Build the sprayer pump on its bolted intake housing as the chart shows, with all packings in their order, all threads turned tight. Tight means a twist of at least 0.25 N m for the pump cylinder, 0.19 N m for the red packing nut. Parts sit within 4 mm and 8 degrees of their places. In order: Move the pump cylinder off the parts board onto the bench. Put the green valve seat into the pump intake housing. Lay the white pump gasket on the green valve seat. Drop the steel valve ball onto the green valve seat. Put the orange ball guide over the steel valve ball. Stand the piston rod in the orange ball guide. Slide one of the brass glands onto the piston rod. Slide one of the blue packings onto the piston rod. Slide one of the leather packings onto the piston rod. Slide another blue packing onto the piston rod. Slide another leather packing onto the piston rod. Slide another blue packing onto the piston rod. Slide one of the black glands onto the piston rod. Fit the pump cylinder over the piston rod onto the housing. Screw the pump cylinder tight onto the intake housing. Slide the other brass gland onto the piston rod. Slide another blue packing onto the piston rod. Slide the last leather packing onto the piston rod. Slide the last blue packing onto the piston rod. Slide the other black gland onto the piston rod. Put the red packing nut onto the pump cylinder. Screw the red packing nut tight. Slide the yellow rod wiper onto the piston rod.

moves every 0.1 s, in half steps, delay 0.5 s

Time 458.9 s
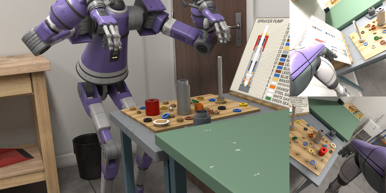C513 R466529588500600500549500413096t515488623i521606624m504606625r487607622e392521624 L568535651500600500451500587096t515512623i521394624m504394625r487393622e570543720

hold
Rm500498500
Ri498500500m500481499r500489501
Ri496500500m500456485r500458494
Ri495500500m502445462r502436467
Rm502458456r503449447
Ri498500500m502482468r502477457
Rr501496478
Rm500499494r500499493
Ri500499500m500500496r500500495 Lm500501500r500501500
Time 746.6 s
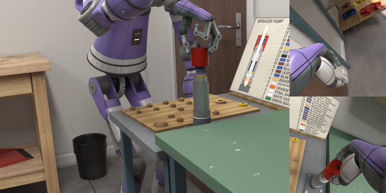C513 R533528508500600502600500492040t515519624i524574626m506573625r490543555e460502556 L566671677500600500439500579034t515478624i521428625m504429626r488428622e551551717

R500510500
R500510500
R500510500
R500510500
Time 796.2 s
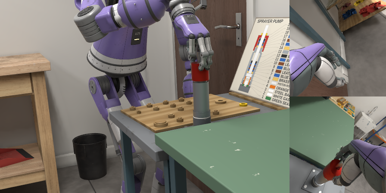C513 R532538508500600500509500400037t506521623i525573625m507571624r490541558e462506558 L566671677500600500439500579034t515478624i521428625m504429626r488428622e551551716

R514500505501504498500t506528492i499483496m500494498
R512500505501516498500t506529491i499482495
R514500507500526500500m500493498
R512500507500530500500
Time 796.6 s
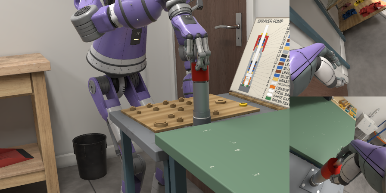C513 R531537507499600500532500405037t515520624i522575626m505569624r490542556e454506557 L566671677500600500439500579034t515478624i521428625m504429626r488428622e551551717

R512498505500526500500
R510498506501514498500t513528492m500491497
hold
Rt516528492i498482496
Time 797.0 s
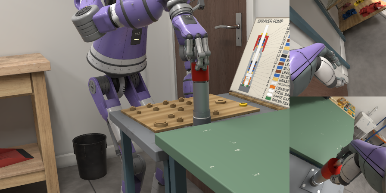C513 R531537508500600500524500403036t513521624i522575625m505569624r490543556e456506557 L566671677500600500439500579034t515478624i521428625m504429626r488428622e551551717

hold
R502500501500500500500t517528492
hold
Rt517528491i497481495
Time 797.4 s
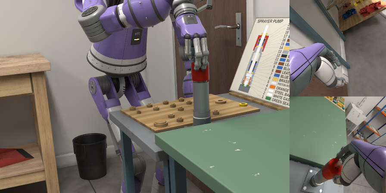C513 R531537508500600499510499400035t508522623i524575625m505571624r490543556e459507557 L566671677500600500439500579034t515478624i521428625m504429626r488428622e551551717

hold
Rt513527492i497482496m500492498
Rt508513498i499491499m500496499
Rt499500500i501500500m500501500
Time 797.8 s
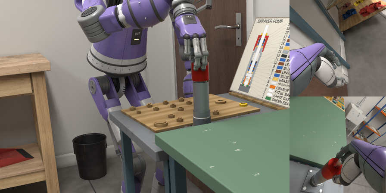C513 R530537508500600499510499401035t511523624i524575625m505570624r490543556e458507557 L566671677500600500439500579034t515478624i521428625m504429626r488428622e551551717

Rt500499500i500501500
Rt501499500i500502500m500502500
R504500501t502498500i500502500m500502500
Rt502497500i500503500m500503500
Rt504490500i500508500m500510500r500498504
Rt505488500m501510500r500499505
Rt504492501i500504500r500499505
